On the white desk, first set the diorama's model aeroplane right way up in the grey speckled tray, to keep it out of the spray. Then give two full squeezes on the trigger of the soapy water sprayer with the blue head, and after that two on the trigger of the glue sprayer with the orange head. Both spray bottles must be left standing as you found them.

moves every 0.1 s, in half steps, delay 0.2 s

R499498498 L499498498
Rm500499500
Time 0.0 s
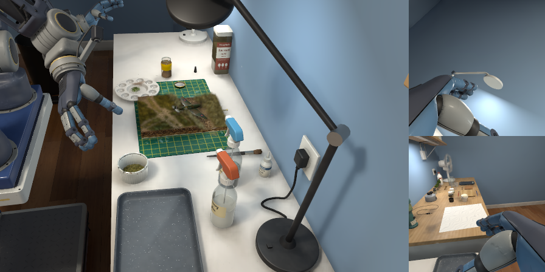C538 R456597381573564478472500404080t513490603i518589604m503590605r489590602e366519402 L422606565596483476484538409081t513510603i518411604m503411605r489410602e339555544

Ri498500500m500484499r500491501
Ri496500500m500463488r500464495
Ri496500500m501453468r502447472
Ri497500500m502466463r502458456
Rr502482464
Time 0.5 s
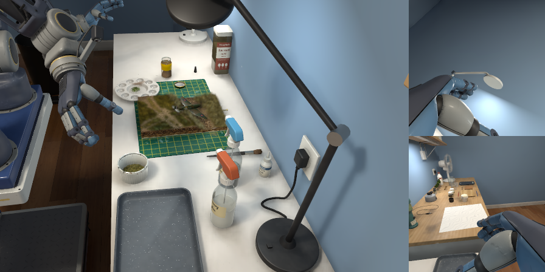C538 R456597381573564478472500404068t513490603i514589604m504551592r489552595e366519402 L422606565596483476484538409081t513510603i518411604m503411605r489410602e339555544

Rr501497483
Rm500499494r500499494
R497500500t500501500i500499500m500500496r500500496
R504510523500494503500t500512501i500489501
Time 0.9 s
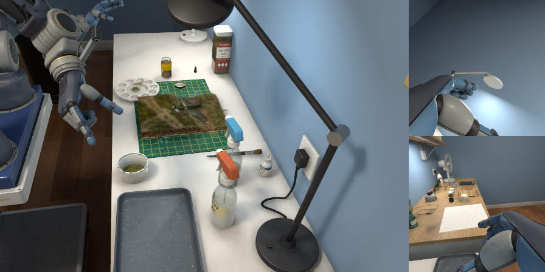C538 R456597381573564478472500404060t513489603i513589604m505537565r492533559e366519402 L422606565596483476484538409081t513510603i518411604m503411605r489410602e339555544

R514526559500486506500t500515501i500485501
R519536584498482507500t500514501i500485501r500500499
R520540591498480507500t500512500i500487500
R521540590499478508500t500513500i500488500 L497498500
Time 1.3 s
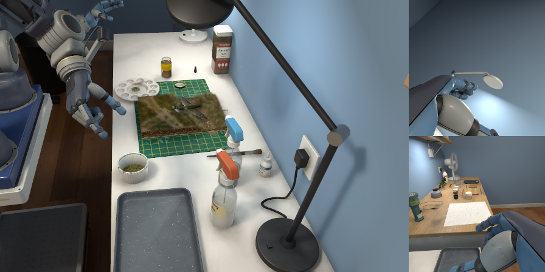C538 R458601389573566483478499402042t513502605i513576605m505537563r491534556e369519404 L422606565596483476484538409081t513510603i518411604m503411605r489410602e339555544

R521540590499478508500t500503500i500499500
R520540588499478508500t501511499i501490499m500500498r500500499
R520540588499480508500t500502500i500496500m500500499r500501500 L499498498
R521540590499480508500t500503500m500500501r500500501
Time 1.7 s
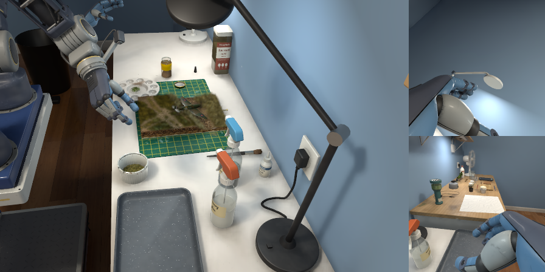C538 R463611412570571494496496400024t513514605i513564605m505537562r491534555e383520417 L422606565596483476484538409081t513510603i518411604m503411605r489410602e339554544

R521540590499478508500t500506499i500494499m500500501r501500500
R521538590499478508500t501519495i502481495m500500498r500500498
R521538590499480508500t500506499i500494499m500500499r500500499
R521540590499480508500t499494501i499508501m500500501r500500501
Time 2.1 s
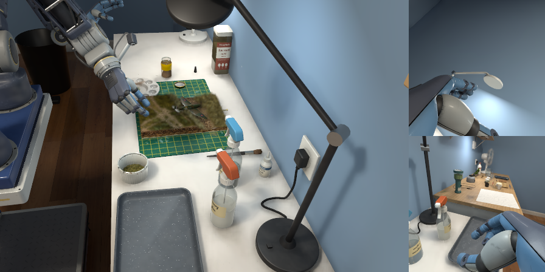C538 R468621432566575504511495401008t513524603i514553604m505537562r492534555e392524428 L422606565596483476484538409081t513510603i518411604m503411605r489410602e339554544

R520540588499478508500i498512503
R520538588501478507500
R521538590501478507500
R521538590499478508500
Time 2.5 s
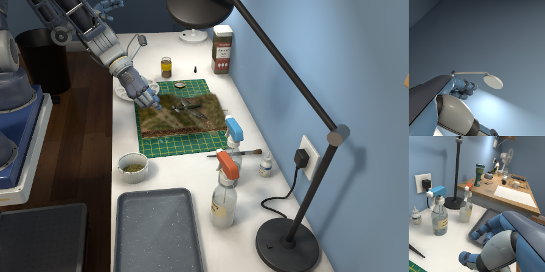C538 R473630452559579513527496404017t512519604i513560605m505537563r492534556e400531439 L422606565596483476484538409081t513510603i518411604m503411605r489410602e339554544

R521538590498480507500
R521540590498480507500
R521540590499478508500e525542545
R521538590499478508500e523542543
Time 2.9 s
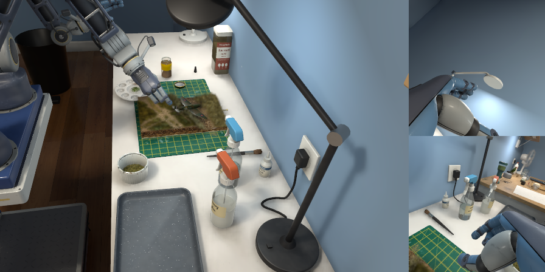C538 R478639472552583520541496409018t512518604i512560606m505537563r492534556e407539449 L422606565596483476484538409081t513510603i518411604m503411605r489410602e339554544

R521538590499478508500
R523540588499480508500
R523540588501480507500
R516528565501484504500
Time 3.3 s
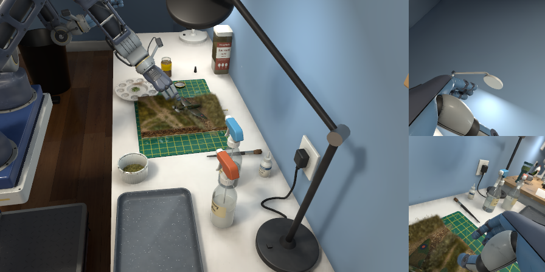C538 R482647490544586526554498416018t512518604i512560606m505537563r492534556e411546456 L422606565596483476484538409081t513510603i518411604m503411605r489410602e339554544

R506510526
hold
hold
hold
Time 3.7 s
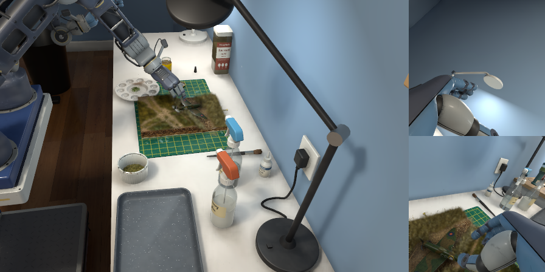C538 R484652501539587530561500421018t512518604i512560606m505537563r492534556e415554461 L422606565596483476484538409081t513510603i518411604m503411605r489410602e339554544

R499498498
hold
R497496497
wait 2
R500502500500500503500
R508522504496498511500
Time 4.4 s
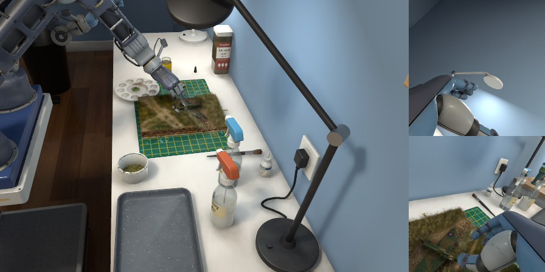C538 R484652500539587530561500421018t512518604i512560606m505537563r492534556e415554461 L422606565596483476484538409081t513510603i518411604m503411605r489410602e339554544

R516544507494498521500
R519556510492498525500
R519552510494498524500
R512538508496498514500
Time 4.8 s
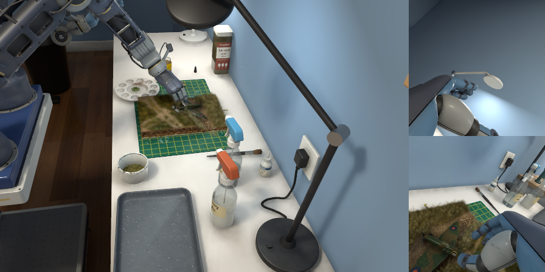C538 R487660502527593526561505421018t512518604i512560606m505537563r492534556e422561461 L422606565596483476484538409081t513510603i518411604m503411605r489410602e339554544

R507524505
R504520505
R504518505
hold
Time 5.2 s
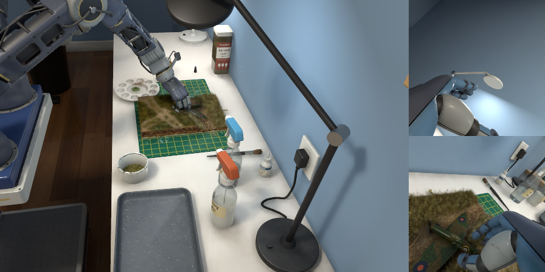C538 R489667504521595525562507422018t512518604i512560606m505537563r492534556e427568462 L422606565596483476484538409081t513510603i518411604m503411605r489410602e339554544

R500500500
hold
hold
Rt500505500i500494500
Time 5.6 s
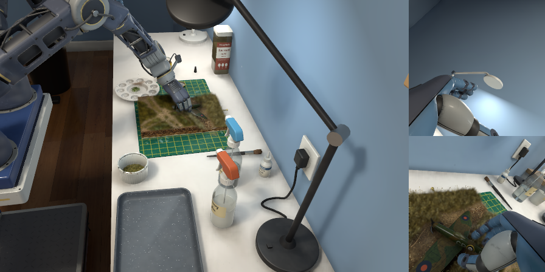C538 R490669504521595525562507422018t512518604i512560606m505537563r492534556e427569463 L422606565596483476484538409081t513510603i518411604m503411605r489410602e339554544

hold
Rt500505500i500493499
Rt500504500i500493499
Rt500504500
Ri500496500
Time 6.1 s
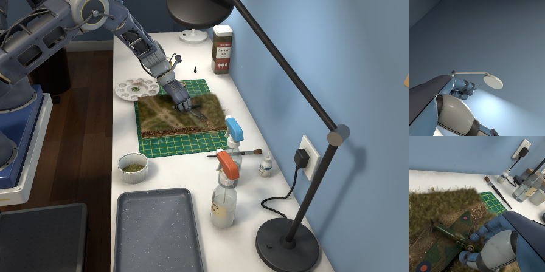C538 R490669504521595525562507422010t512523604i513553605m505537563r492534556e427569462 L422606565596483476484538409081t513510603i518411604m503411605r489410602e339554544

Rt500504500i500496500
Rt500504500
Rt500504500i500496500
Rt500501500i500498500
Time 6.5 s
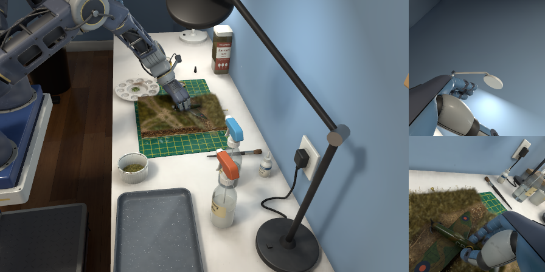C538 R490669504521595525562507422003t513527604i513548605m505537563r492534556e427569462 L422606565596483476484538409081t513510603i518411604m503411605r489410602e339554544

Rt501505498i501494498m500500499r500500499
Rt501510497i502490496m500500497r500500497
Rt501511496
Rt501512496i502490496m500500497
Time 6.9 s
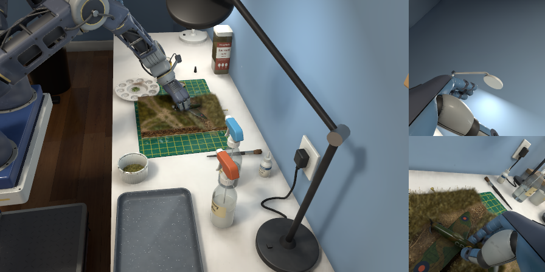C538 R490669504521595525562507422001t513528604i514547605m505537562r492534555e427569462 L422606565596483476484538409081t513510603i518411604m503411605r489410602e339554544

Rm500500497r500500498
Rt501511497r500500498
Rm500500497r500500498
R499494498r500500498
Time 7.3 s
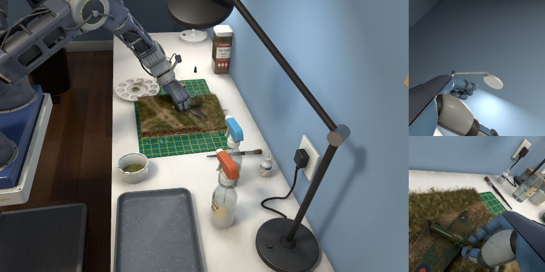C538 R490669504521595525562507422000t513529604i514546605m505537558r492534552e427569462 L422606565596483476484538409081t513510603i518411604m503411605r489410602e339554544

R497480497
R496466495502500499500m500500498r500500498
R494458492505500488500
R488458486509500477500
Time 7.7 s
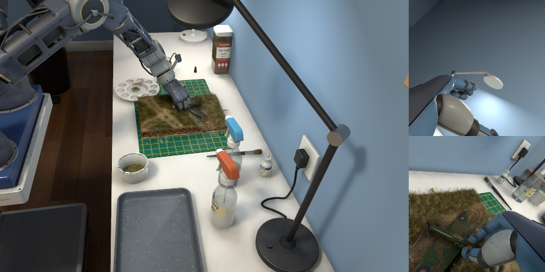C538 R489666504521595525562507422000t513529604i514546605m505537556r492534550e426566461 L422606565596483476484538409081t513510603i518411604m503411605r489410602e339554544

R484454482512498471500m500501498r500501499
R484458482511498473500e448458510
R490474488506500482500
Rt502511496r499501499
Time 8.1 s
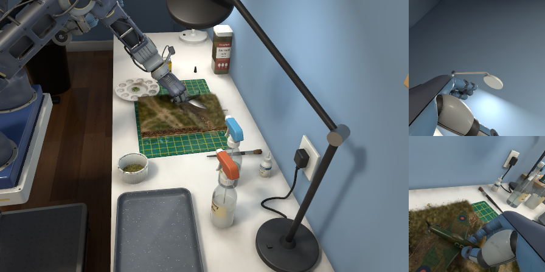C538 R488657501536588532563502423001t512529604i514546605m505538553r492535548e417557462 L422606565596483476484538409081t513510603i518411604m503411605r489410602e339554544

hold
hold
R492496454500508500500
R486494407500514500500
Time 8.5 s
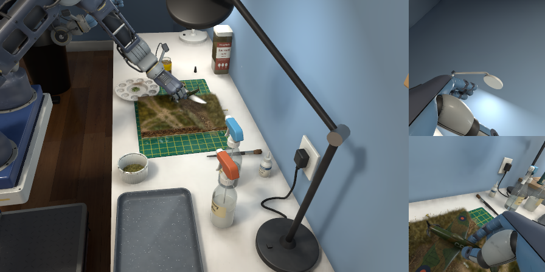C538 R487655500540585533563500422001t513529604i514546605m505538553r491536547e415556463 L422606565596483476484538409081t513510603i518411604m503411605r489410602e339554544

R486494388500516500500
R485494390500516500500
R485494390500518500500
R485494390500518500500
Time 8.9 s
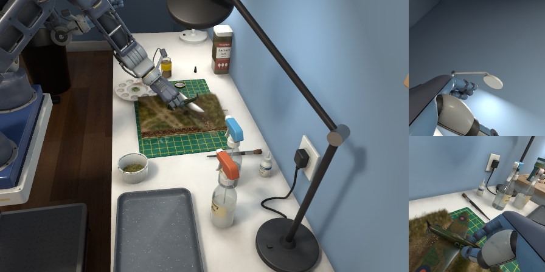C538 R485654485543585530557500418001t513529604i514546605m505538553r491536547e414551458 L422606565596483476484538409081t513510603i518411604m503411605r489410602e339554544

R486496391498518501500
R486496391498518501500
R486494391500518500500
R485494390500516500500
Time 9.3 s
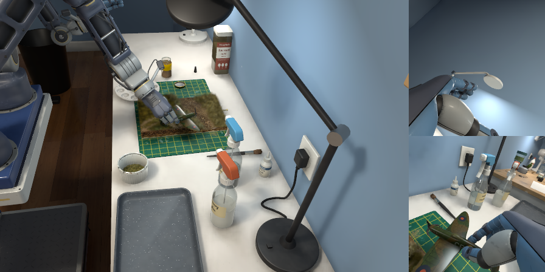C538 R482654458546586523544500410001t513529604i514546605m505538553r491536547e414544449 L422606565596483476484538409081t513510603i518411604m503411605r489410602e339554544

R485494390498516501500
R486494391498518501500
R486498391499518498500
R486500391499518498500t503511497
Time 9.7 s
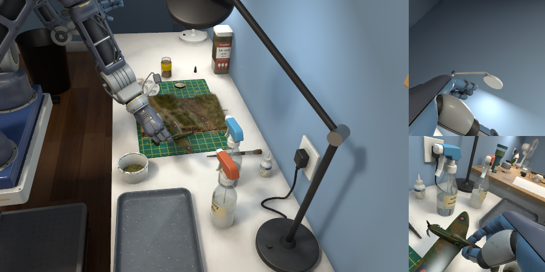C538 R479653435548586517533500405001t513529604i514546605m505538553r491536547e415540441 L422606565596483476484538409081t513510603i518411604m503411605r489410602e339554544

R485502392498518501500
R486506394498518501500
R487512401500514500500
R488516408500510500500
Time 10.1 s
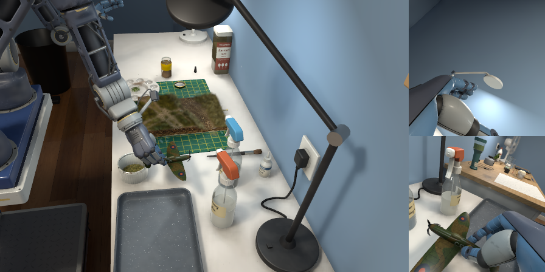C538 R477653411550586509520499402001t514529604i514546605m505538553r491536547e419539434 L422606565596483476484538409081t513510603i518411604m503411605r489410602e339554544

R487522411500508500500
R490528414500506500500
R488532415500508500500
R488532421499508498500
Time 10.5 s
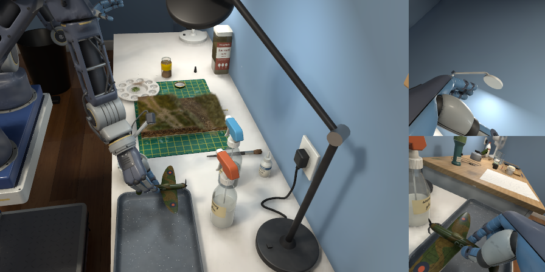C538 R474658391550586506512499401001t514529604i514546605m505538553r491536547e427542424 L422606565596483476484538409081t513510603i518411604m503411605r489410602e339554544

R493520451
R497504481
hold
hold
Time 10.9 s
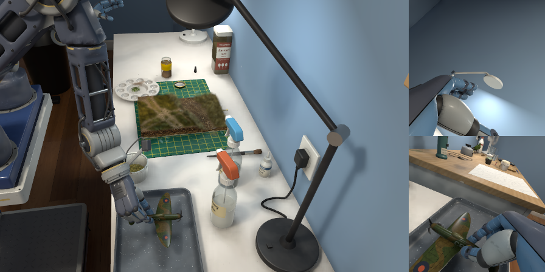C538 R473663378551586503508499400001t514529604i514546605m505538553r491536547e432546418 L422606565596483476484538409081t513510603i518411604m503411605r489410602e339554544

R498520501497496500500
R498540501497490500500
R498542501497490500500
R500530500497494500500
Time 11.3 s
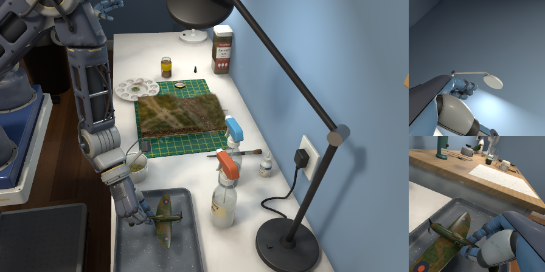C538 R473666378551586503510497401001t514529604i514546605m505538553r491536547e436551417 L422606565596483476484538409081t513510603i518411604m503411605r489410602e339554544

R500522500
R500516500
hold
hold
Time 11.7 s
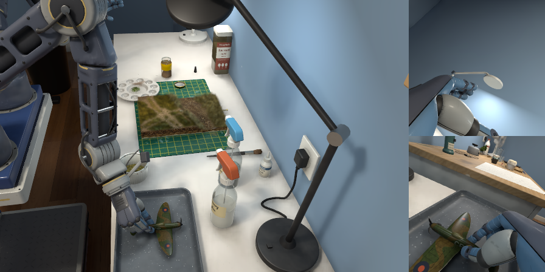C538 R473673378551586504514496401001t514529604i514546605m505538553r491536547e441556416 L422606565596483476484538409081t513510603i518411604m503411605r489410602e339554544

R497498500
hold
Rt501508498i501492497
Rt500503499i500497499
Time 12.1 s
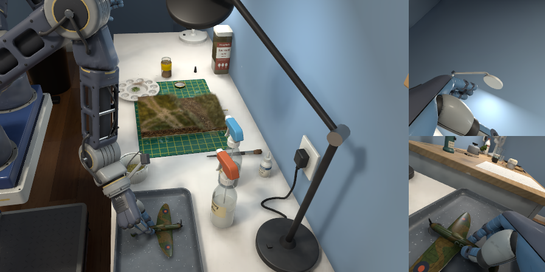C538 R473673378551586504514496401001t514529604i514546605m505538553r491536547e441556416 L422606565596483476484538409081t513510603i518411604m503411605r489410602e339554544

Rt500499500i500501500
Rt500497500i500503500
Rt500495500i500505500
Rt500494500i499507500m500498503r500499504
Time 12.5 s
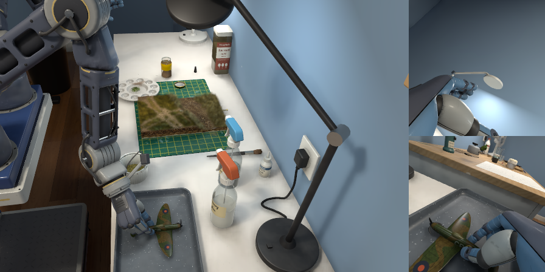C538 R473673379551586504514496401003t514527605i514548605m505538553r491536547e441556416 L422606565596483476484538409081t513510603i518411604m503411605r489410602e339554544

Rt500498500m500499503
Rt499500500i499503500m500499506r500499505
Ri499501500r501499504
Rr501499504
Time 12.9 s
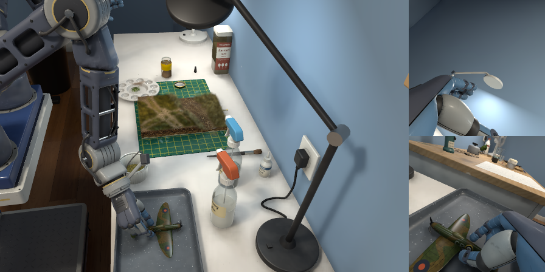C538 R473673379551586504514496401010t513523605i513555605m505537555r491535551e441556416 L422606565596483476484538409081t513510603i518411604m503411605r489410602e339554544

Rm500500502
Rm500500502
hold
R499494498t500494500i500506500m500500502
R494466500t500483500i500518500
R493438504t500472500i500528500
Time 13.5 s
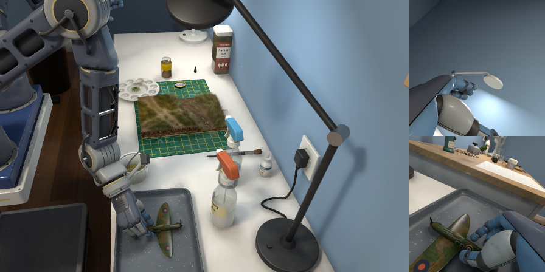C538 R473673378551586504514496401010t513523605i513555605m505536561r492534555e441556416 L422606565596483476484538409081t513510603i518411604m503411605r489410602e339554544

R502432521500498494500t500472498i500527498m500501501
R515440540502496490500
R529450562509492482500t500492498
R538458575512488474500
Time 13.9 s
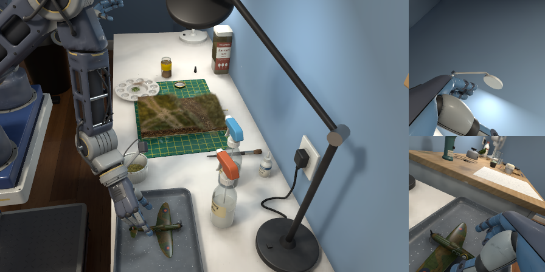C538 R473662382553585505515496401054t512494604i513586605m505536562r492534555e430545419 L422606565596483476484538409081t513510603i518411604m503411605r489410602e339554544

R543464582512488471500
R547466583511488473500
R550466578511486470500
R548470569513484468500
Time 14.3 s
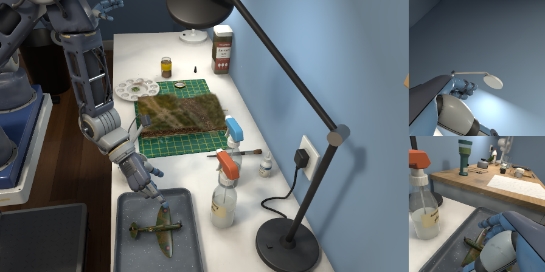C538 R482653398566573516523500403061t512490603i513589604m505537563r492534555e426542423 L422606565596483476484538409081t513510603i518411604m503411605r489410602e339554544

R544476552514484467500
R538478536514484467500
R533482527514484467500
R534484521514484467500
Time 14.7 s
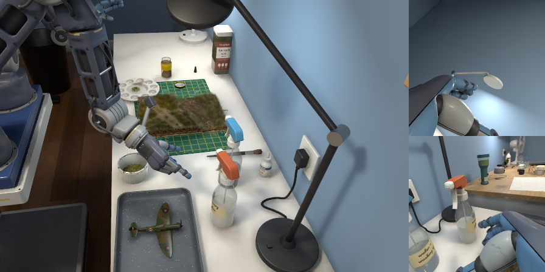C538 R493646412579554530534503406061t512490603i513589604m505537563r492534555e429545424 L422606565596483476484538409081t513510603i518411604m503411605r489410602e339554544

R534484518514484467500
R533484517513482468500
R534484516513482468500
R533486514513486468500
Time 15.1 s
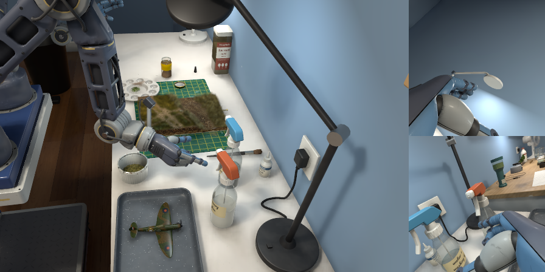C538 R501642418584531544546503411061t512490603i513589604m505537563r492534555e436552421 L422606565596483476484538409081t513510603i518411604m503411605r489410602e339554544

R519490507509492479500
hold
hold
hold
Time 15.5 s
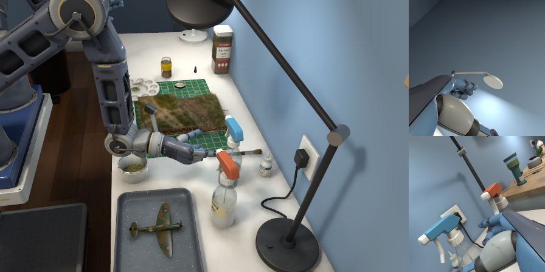C538 R507639421584512553553500415061t512490603i513589604m505537563r492534555e441557420 L422606565596483476484538409081t513510603i518411604m503411605r489410602e339554544

hold
Ri501500500m500500503r500500501
Ri502500500m499501517r499499511
Ri504500500m498519535r498509533
Ri504502500m498546537r497539545
Rm499545523r498554533
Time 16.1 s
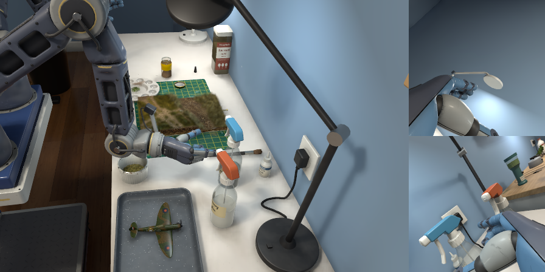C538 R507639421584512553553500415059t512490603i514587605m505536574r492532563e441557420 L422606565596483476484538409081t513510603i518411604m503411605r489410602e339554544

Rm500533506r500540513
Rm500515500r501519500
Rr500510498
Rm500503500
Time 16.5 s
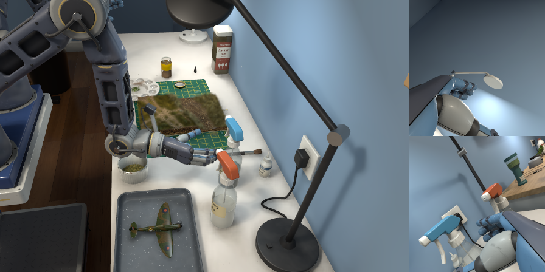C538 R507639421584512553553500415080t513490603i517589604m503583606r489580604e441557420 L422606565596483476484538409081t513510603i518411604m503411605r489410602e339554544

hold
hold
hold
R531502505
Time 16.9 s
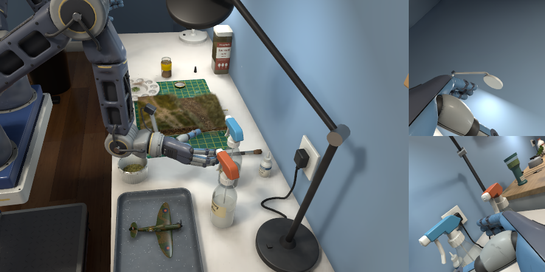C538 R507639421584512553553500415080t512490603i518589604m503590605r489590602e441557420 L422606565596483476484538409081t513510603i518411604m503411605r489410602e339554544

R560504512
R561506516
R550504518
R542504522
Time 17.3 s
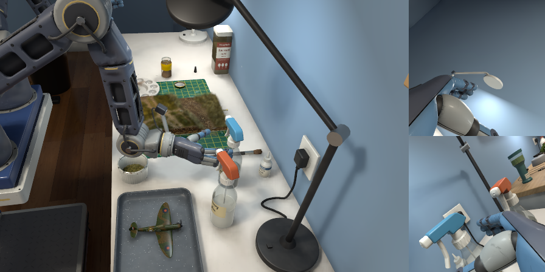C538 R516640423584512553553500415080t512489603i518589604m503590605r489590602e443560421 L422606565596483476484538409081t513510603i518411604m503411605r489410602e339554544

R537504521
R535504523
R531504521
R519500513
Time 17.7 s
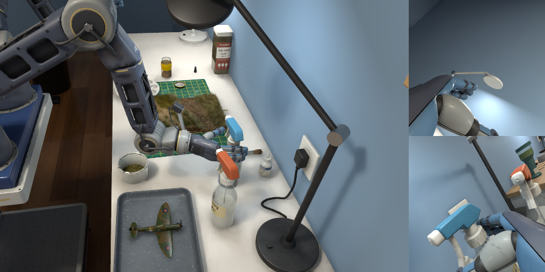C538 R524642427584512553553500415080t512489603i518589604m503590605r489590602e444562422 L422606565596483476484538409081t513510603i518411604m503411605r489410602e339554544

hold
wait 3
Rt500514501i500488501m500491500r500490500
Rt500517501i500485501m500488500r500488500
Rt500515501i500487500m500488500r500488500
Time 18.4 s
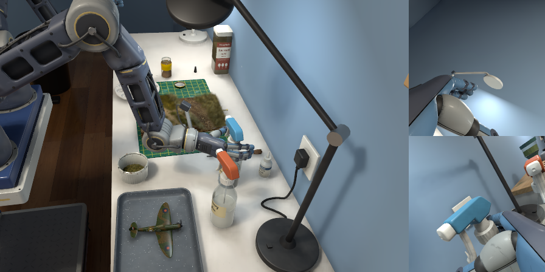C538 R528642430584512553553500415080t512490603i518589604m503589605r489589602e445564423 L422606565596483476484538409081t513510603i518411604m503411605r489410602e339554544

Rt500512500i500489500m500488500r500488500
Rt500503500i500488500m500488500r500488500
Rt500499500i501500500m500488500r500488500
Ri500504500m500488500r500488500
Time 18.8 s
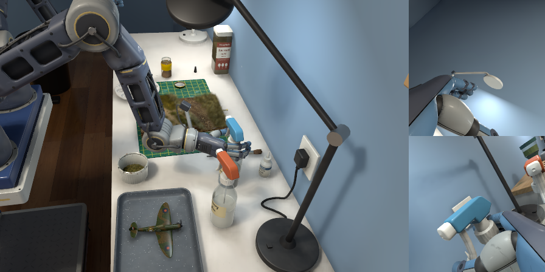C538 R528642430584512553553500415054t513507605i517572605m503575605r489575602e445564423 L422606565596483476484538409081t513510603i518411604m503411605r489410602e339554544

Rm500488500r500488500
Rt500503500i500498500m500493500r500499500
Rt500519498i500488499m500499498r500498499
Rt502534494i500481497m500498497
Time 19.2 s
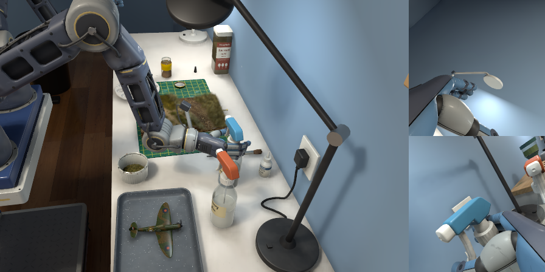C538 R528642430584512553553500415049t513504604i518572605m503558606r489561603e445564423 L422606565596483476484538409081t513510603i518411604m503411605r489410602e339554544

Rt502537490i499481496m500496497r501494499
Rt502525493r501492498
Rt501519493i499485496m500489498r501490498
Ri500486497r500491498
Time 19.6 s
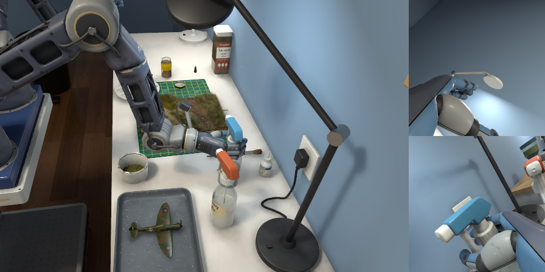C538 R528642430584512553553500415011t514531600i517555603m503554602r490560602e445564423 L422606565596483476484538409081t513510603i518411604m503411605r489410602e339554544

Rt501516494i500486497m501492499
Rt502518493m501496500r500493498
Rt502520492r500493499
hold
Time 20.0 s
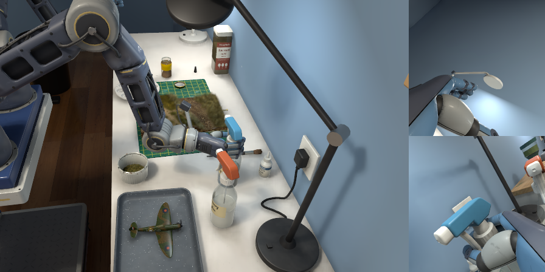C538 R528642430584512553553500415006t514529601i517551603m504544601r490556601e445564423 L422606565596483476484538409081t513510603i518411604m503411605r489410602e339554544

Rt501513496i500493498r500497499
Rt500502500i500499500m500501500r500500499
Rt499498500i500502500m500503500r500502500
Rt499497499i500504500m500505500r500504500
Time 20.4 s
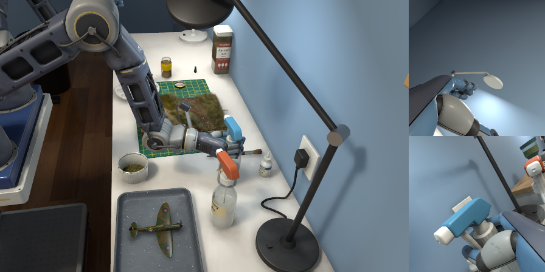C538 R528642430584512553553500415006t514528602i517551603m504543601r490555601e445564423 L422606565596483476484538409081t513510603i518411604m503411605r489410602e339554544

Rt499494500i500508501m500513502r500507501
Rt499480501i500524502m500524503r500517502
R499500498t498478501i500526501m500521503r500524500
Rt497480500i500523499m499518502
